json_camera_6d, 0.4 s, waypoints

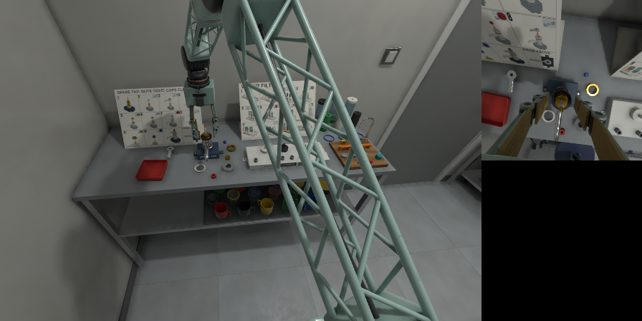R -168 -136 1008, 0 73 69, 99 -7 7, 69. Camera 737, 0 -72 -69
{"arm": {"position": [-0.168, -0.136, 1.008], "rotation": [-0.102, -0.684, 0.722, 0.995, -0.072, 0.073], "gripper": 0.069}}

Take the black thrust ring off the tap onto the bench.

{"arm": {"position": [-0.168, -0.134, 1.011], "rotation": [-0.106, -0.687, 0.719, 0.994, -0.072, 0.078], "gripper": 0.029}}
